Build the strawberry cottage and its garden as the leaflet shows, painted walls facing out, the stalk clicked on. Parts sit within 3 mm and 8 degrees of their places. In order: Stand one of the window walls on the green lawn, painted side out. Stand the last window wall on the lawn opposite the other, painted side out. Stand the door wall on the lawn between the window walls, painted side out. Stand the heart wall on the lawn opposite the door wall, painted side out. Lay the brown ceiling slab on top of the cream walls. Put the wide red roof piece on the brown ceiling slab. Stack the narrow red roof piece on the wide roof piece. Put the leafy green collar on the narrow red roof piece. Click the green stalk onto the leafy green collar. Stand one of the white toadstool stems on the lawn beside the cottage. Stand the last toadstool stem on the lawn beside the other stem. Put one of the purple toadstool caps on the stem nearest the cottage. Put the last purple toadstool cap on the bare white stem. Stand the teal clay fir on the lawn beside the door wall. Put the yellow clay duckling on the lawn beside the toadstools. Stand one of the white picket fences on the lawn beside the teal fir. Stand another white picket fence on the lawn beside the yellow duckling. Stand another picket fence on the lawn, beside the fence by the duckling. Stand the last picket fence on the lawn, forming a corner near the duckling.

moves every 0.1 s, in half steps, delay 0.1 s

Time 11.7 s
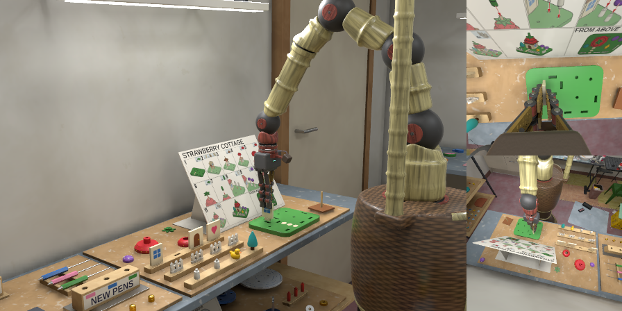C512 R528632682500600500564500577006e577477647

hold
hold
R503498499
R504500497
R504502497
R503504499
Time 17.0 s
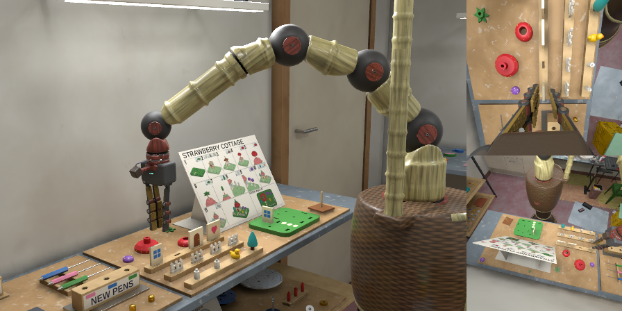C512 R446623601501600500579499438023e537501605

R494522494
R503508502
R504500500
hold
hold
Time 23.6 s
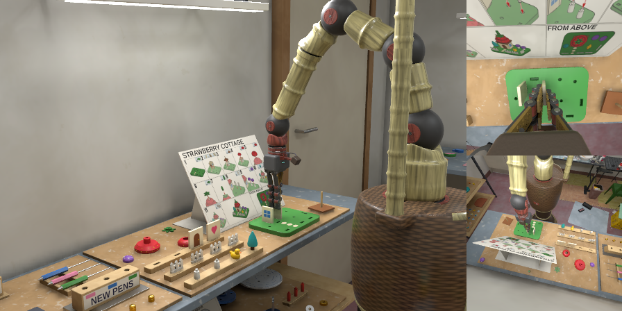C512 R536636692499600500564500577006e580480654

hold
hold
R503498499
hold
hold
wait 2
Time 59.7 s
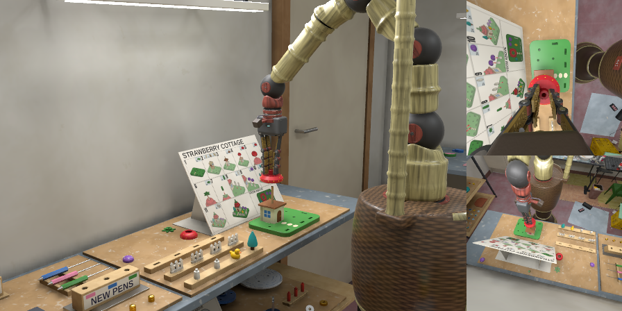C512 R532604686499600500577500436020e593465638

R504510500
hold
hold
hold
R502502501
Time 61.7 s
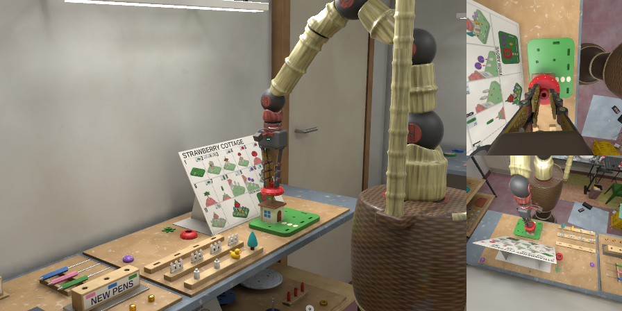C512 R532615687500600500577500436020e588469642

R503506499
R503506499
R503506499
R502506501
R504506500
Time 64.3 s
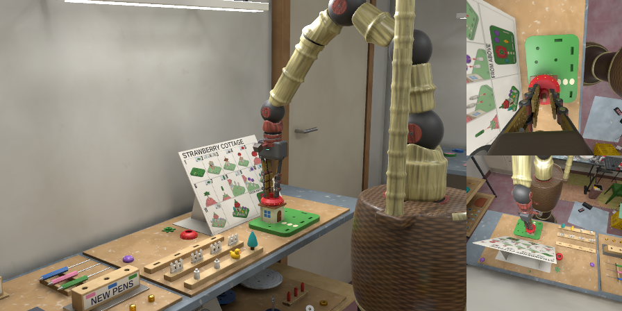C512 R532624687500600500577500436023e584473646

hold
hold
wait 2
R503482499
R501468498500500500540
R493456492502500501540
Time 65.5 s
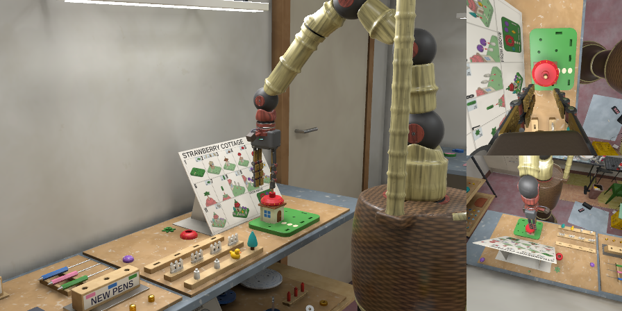C512 R524613679500600501579501439048e585469638

R415496436497486501500
R412502441499486502500
R410512447499484502500
R407518452499486502500
R405526460499488502500
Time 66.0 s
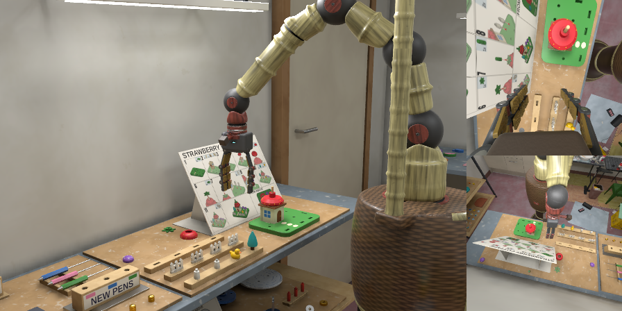C512 R500613662501600501587500451075e572474633

R404534467499488502500
R406544479
R412550494
R423560514
R435566530
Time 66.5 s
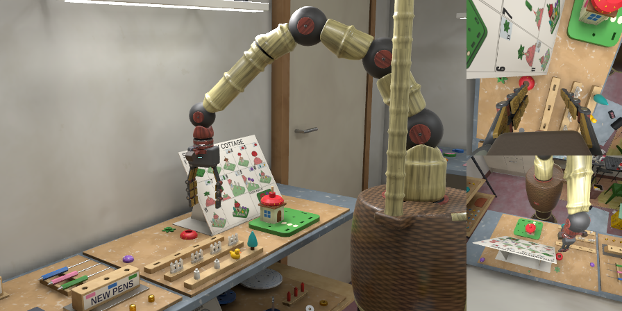C512 R473623654501600500591499458075e552489632

R455566532
R471558523
R486540513
R499526506
hold
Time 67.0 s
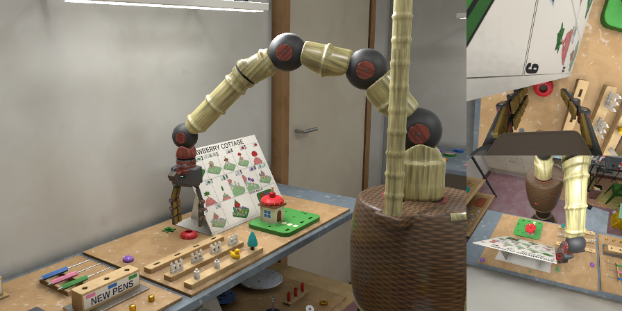C512 R461640660501600500591499458075e540505636

R504502500
R502496501
hold
hold
hold
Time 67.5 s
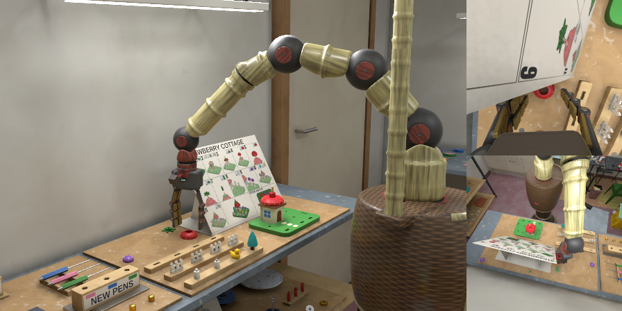C512 R461642660500600500591500458075e540506637

R503506499
R501516498
R501524498
R502522501500500500476
R504516500
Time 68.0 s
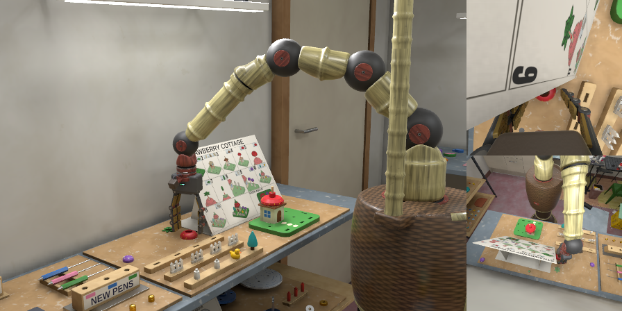C512 R461646660500600500591500458075e539509637

R503508499
R503502499
hold
hold
hold
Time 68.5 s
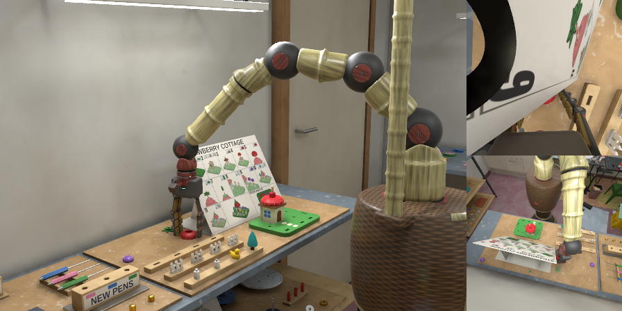C512 R461648660500600500591500458061e538511637

hold
hold
hold
R503482499
R503462499
R505430498
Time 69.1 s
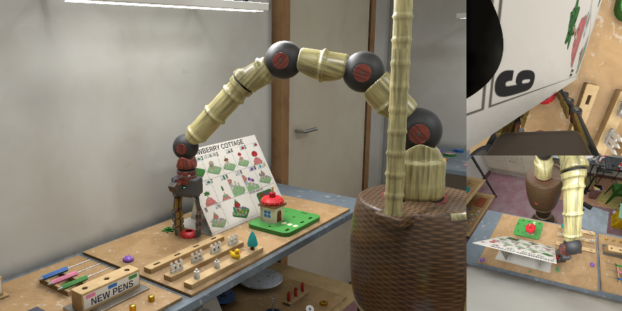C512 R461647660500600500591500458056e538510637

R508408498
R512394495
R518392492500502500500
R533394486500506500500
R548400484498508499500
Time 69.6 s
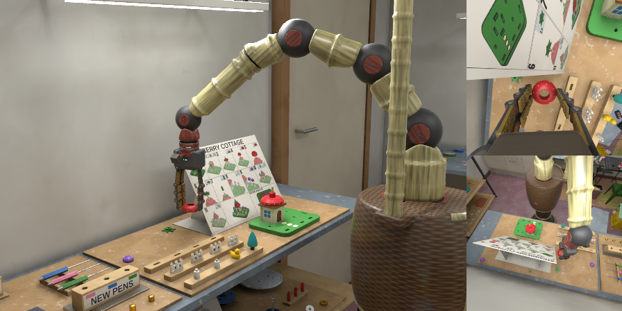C512 R464622659499600501590501457056e547495634

R568414493498508499500
R582428505499510497500
R594446521499510497500
R597458532499510497500
R600474543499510497500
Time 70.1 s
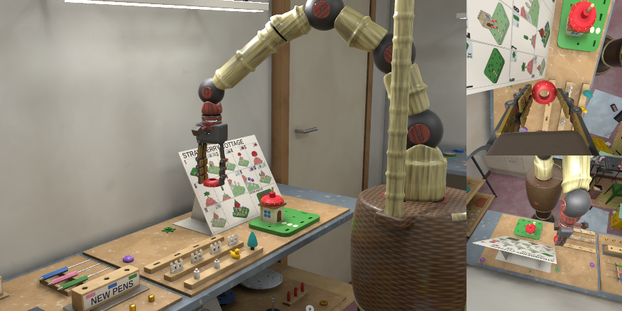C512 R484603660499600500586501449056e565476631

R600486547501510498500
R601496550501510498500
R600502551501510498500
R598508555501510498500
R595512556500510500500
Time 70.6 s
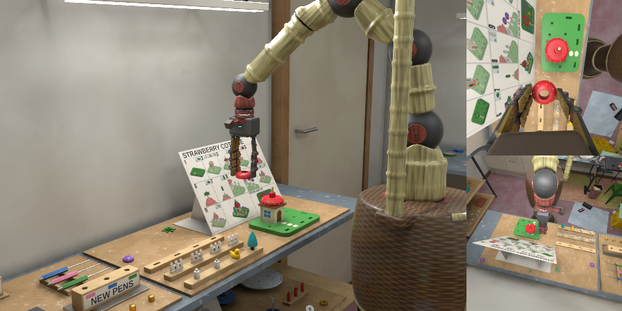C512 R510602673499600500581501441056e582468634

R592518552500508500500
R584522550501508498500
R564534536
R542542524501502498500
R521542512
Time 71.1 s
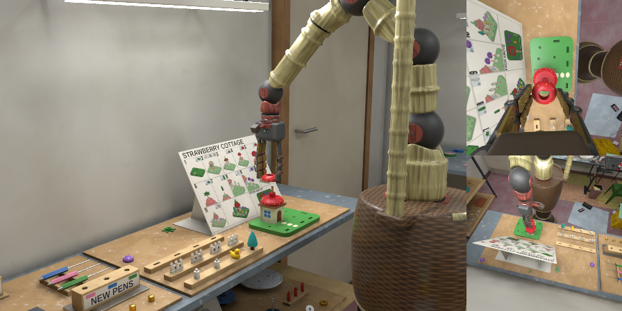C512 R531609686499600500577500436056e591467639

R510534503
R503528499
R504520497
R503510499
hold
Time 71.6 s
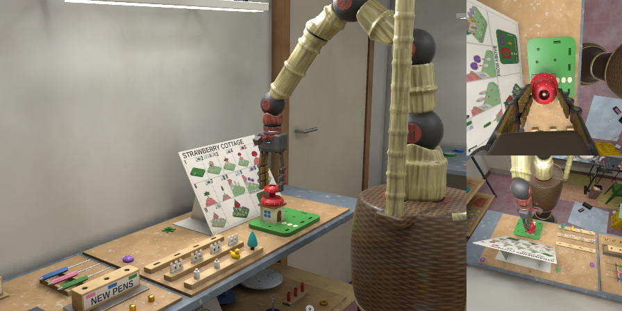C512 R532618687500600500577500436056e587471643

hold
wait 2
R504498500
R504500500
R504504500
R502506501
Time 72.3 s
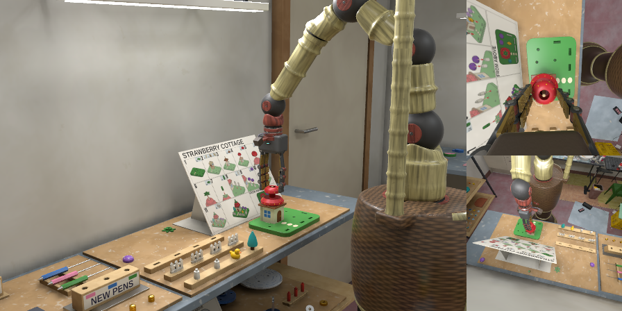C512 R532619687500600500577500436056e587471643

R502508501
R503506499
R503506499
R503506499
R503508499
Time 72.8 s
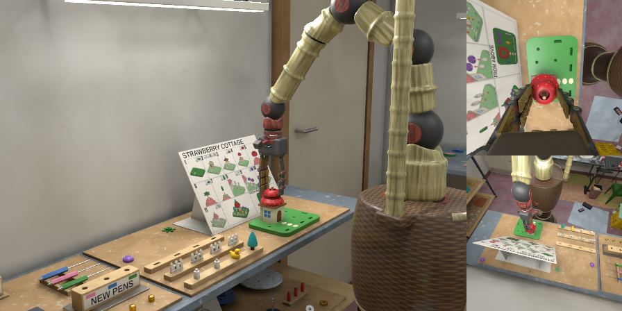C512 R532622687500600500577500436056e586472645

R503508499
R503506499
R503504499
hold
hold
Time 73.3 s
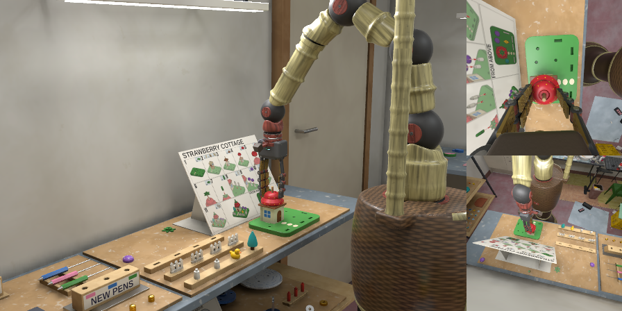C512 R532624687500600500577500436056e584474645

R503500499500500500511
hold
hold
R504498500
hold
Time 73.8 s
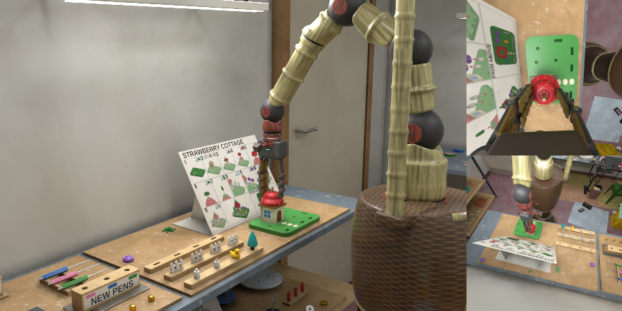C512 R532624687500600500577500436057e584474646

hold
hold
hold
R503482499
R501468498500500500466
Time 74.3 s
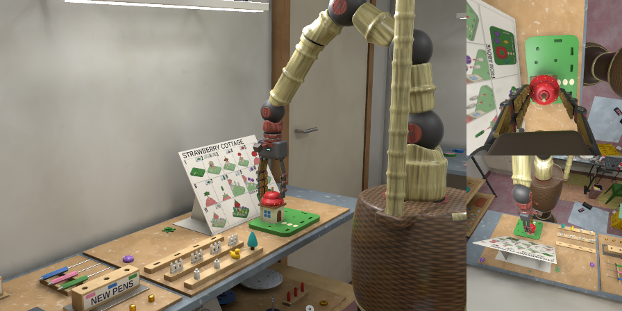C512 R532624687500600500577500436067e584474646

R495456493
R486454485500502500500
R459462468500504500500
R434476449499508502500
R421490437500512500500
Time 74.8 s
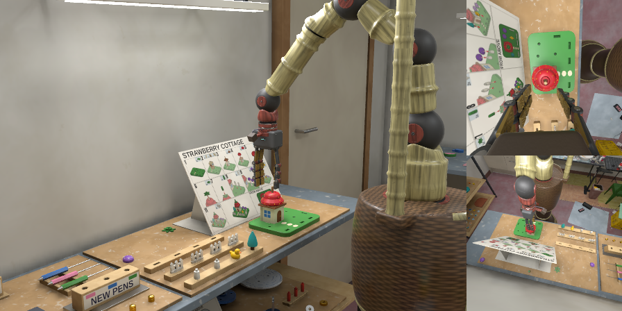C512 R526614682500600500575500434055e586470641

R415500434500514500500
R411506434499516502500
R411506438499518502500
R408508444499518502500
R406512447499518502500
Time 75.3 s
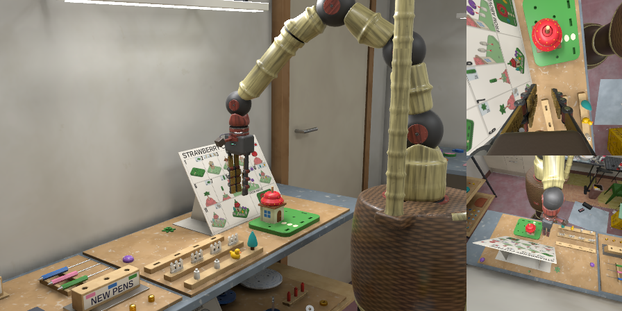C512 R501615665501600501565500424033e574474635

R402518454498516503500
R401520460498516503500
R400522469499518502500
R399526475499518502500
R397532490501518503500
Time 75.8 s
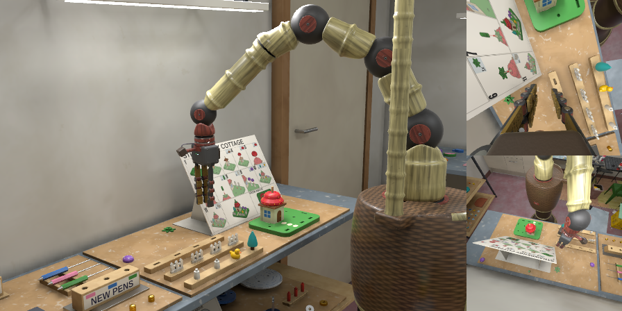C512 R474621654501600500552500414033e555486631

R400536506501516503500
R412540531498516503500
R425542556498516503500
R444542579501516503500
R460542588501514503500
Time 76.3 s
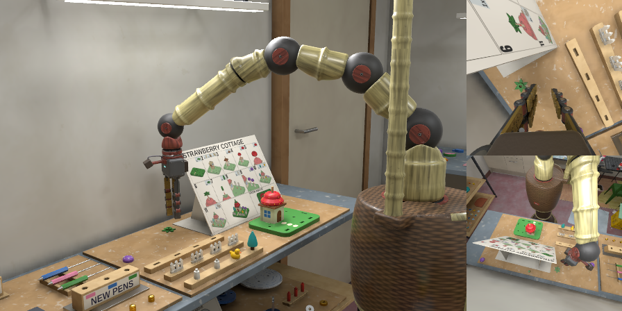C512 R449632660502600500538499408033e537507635

R474542575501510503500
R484540557
R494532531
R502524513
R503510502
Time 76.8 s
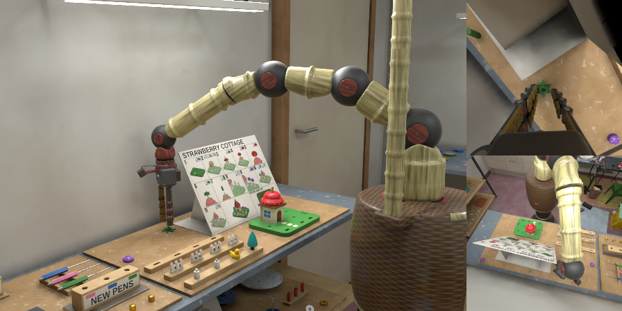C512 R443643675501600500533499405033e531524644

R503500502501502503500
hold
hold
R503498499
R503502499
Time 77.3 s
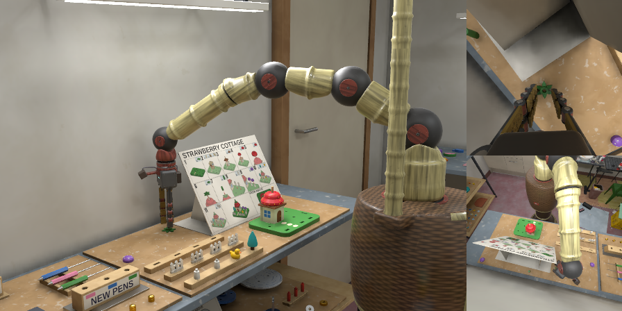C512 R443644675500600500532500405033e531525644

R505504498500498500500
R504506500
R503506499
R503508499
R504506497
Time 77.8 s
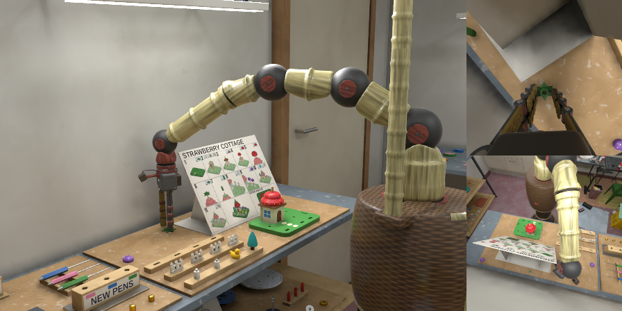C512 R443647675500600500532500405033e530527645

R505508498
R504506500
R503496499
R504496500
hold
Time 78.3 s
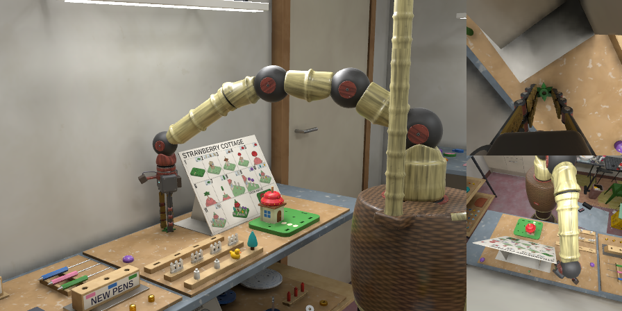C512 R443648675500600500532500405033e530528645

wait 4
R503494499500500500490
R503494499500500500490
R503494499500500500482
hold
hold
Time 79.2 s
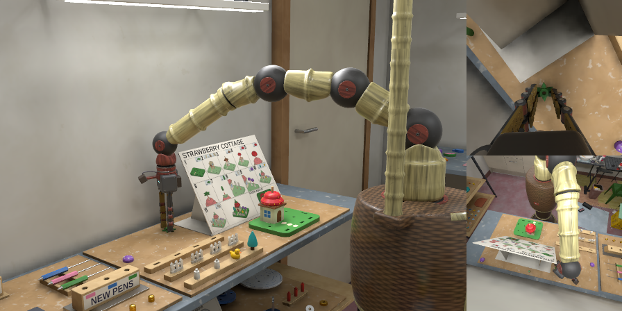C512 R443648675500600500532500405029e530528645

hold
hold
hold
hold
hold
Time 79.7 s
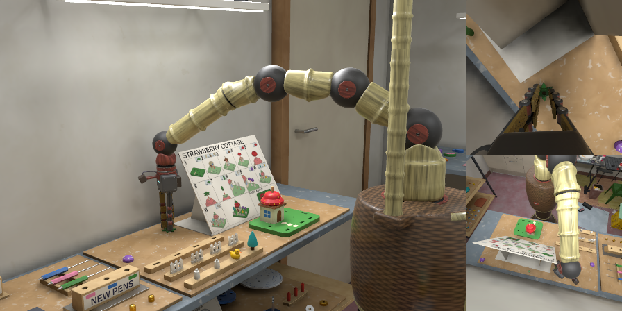C512 R443648675500600500532500405020e530528645

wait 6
R506480494
R510464487
R520450465502498501500
R533446441500494500500
R547446425500490500500
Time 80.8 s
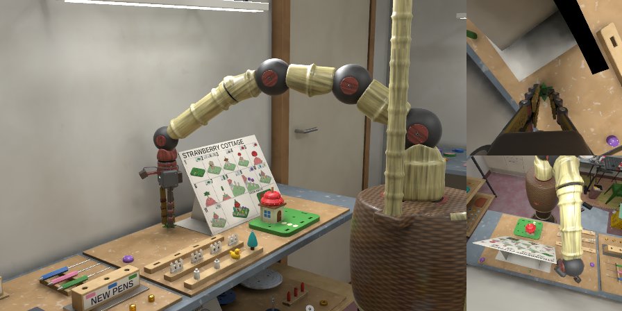C512 R445642672500600500533500406020e532521642

R557450424498488499500
R573450440498486499500
R583446462498484499500
R594446484499484497500
R598446498499484497500
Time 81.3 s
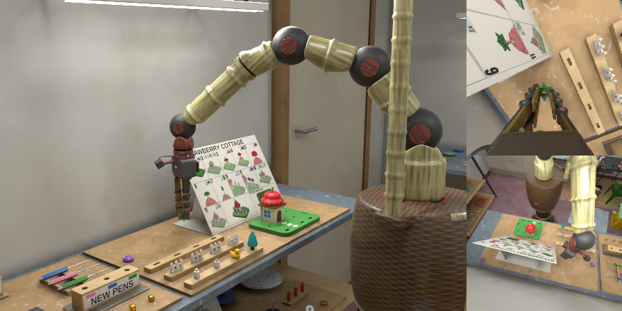C512 R461629655499600500544501410020e545498633

R599448508499484497500
R599448517499484497500
R598450521499484497500
R599450524499484497500
R600450526501484498500
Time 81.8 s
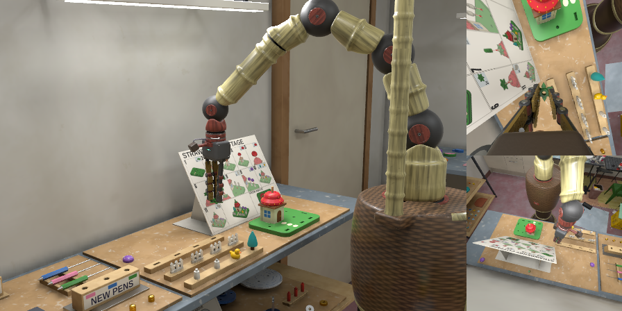C512 R487616657499600500557501418020e564479632

R598452530501484498500
R598456534499484497500
R597460541499484497500
R592466552501484498500
R587476565501484498500
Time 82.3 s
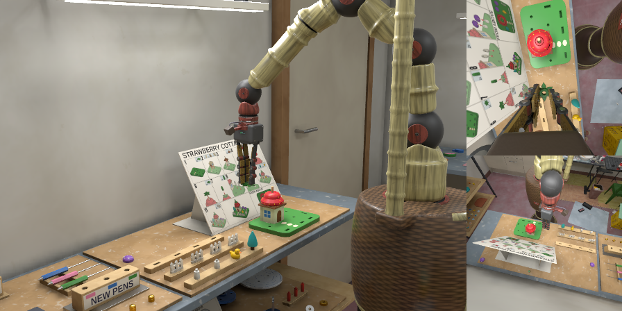C512 R513605665499600500568501427020e585467631

R574494576499486497500
R560512582501488498500
R542528567
R531538547501496498500
R519534524
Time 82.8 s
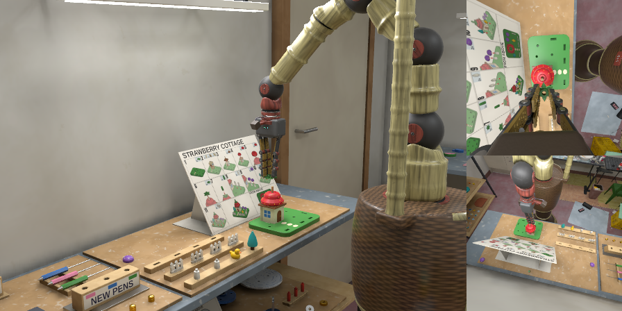C512 R530606683499600499576500435020e593466637

R507524508
R503510502
hold
hold
hold
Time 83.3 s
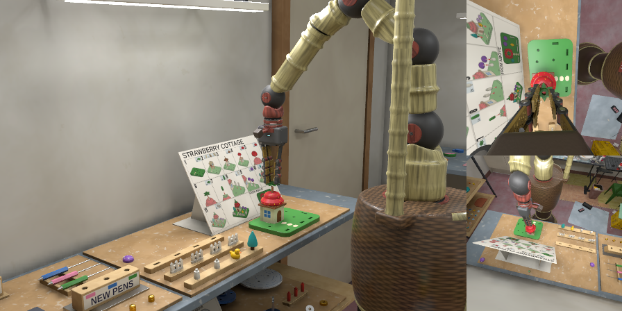C512 R532612686500600500577500436020e590468641

hold
hold
R500498500
hold
hold
hold
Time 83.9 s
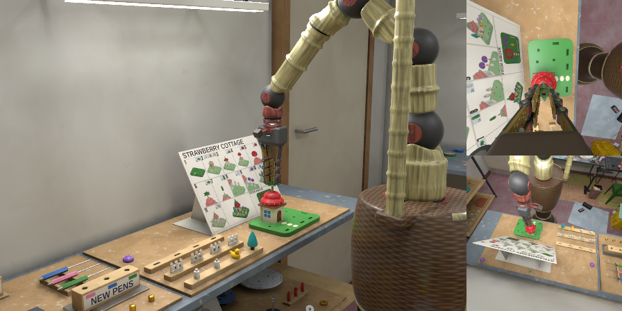C512 R532612687500600500577500436020e590468641

R504498500502502501500
hold
R503500499500502500500
R503504499
R502508501
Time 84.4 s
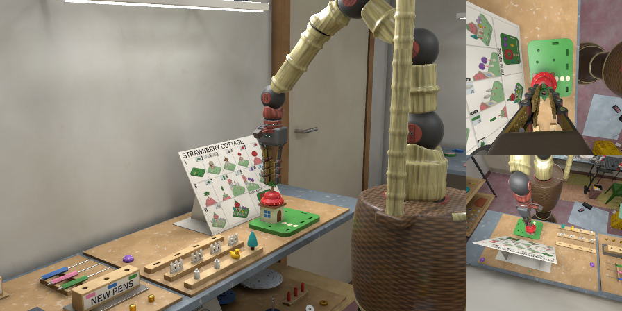C512 R532612687500600500576500435020e590468641

R502508501
R503506499
R504506497
R504508497
R504508500
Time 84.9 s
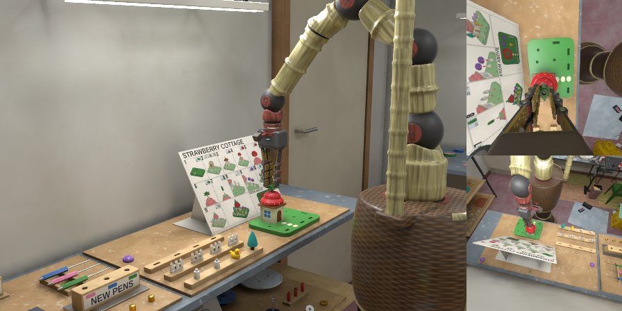C512 R532615687500600500576500435020e588470642

R503508502
R502506501
R503506499
R503506499
R503504499
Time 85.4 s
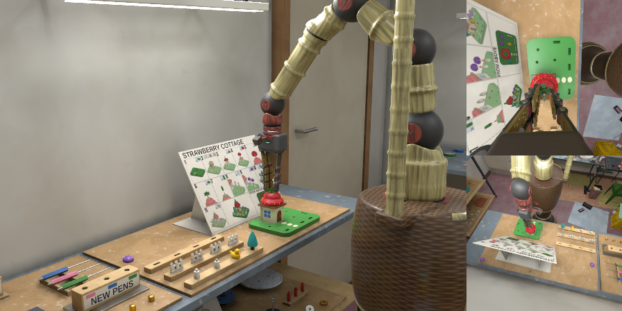C512 R532618687500600500576500435020e587471643

R503500499
hold
hold
R503498499500502500511
hold
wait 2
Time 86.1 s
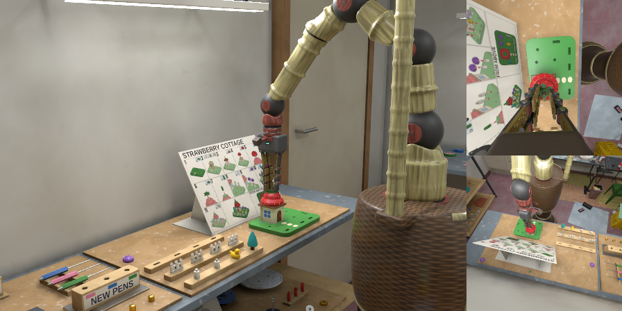C512 R532619687500600500575500434020e587471643

hold
hold
hold
hold
hold
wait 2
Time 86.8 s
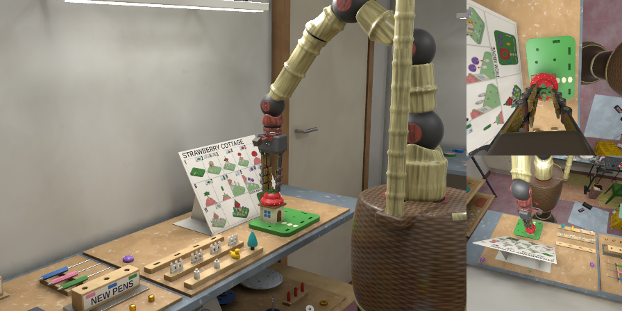C512 R532619687500600500575500434031e587471643

R502480501
R498462503
R481440513
R463428521
R445424529
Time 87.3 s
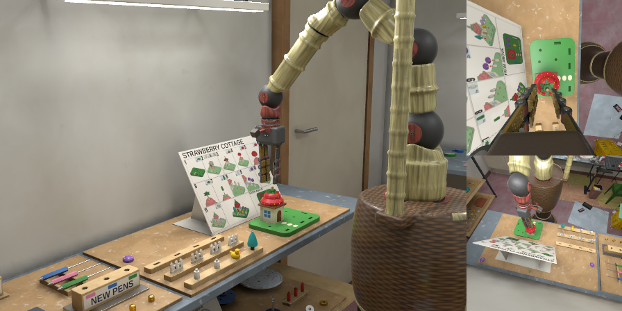C512 R529610689500600500575500434031e589469642

R436426535
R432426540500498500500
R433426538
R431428537
R430428539
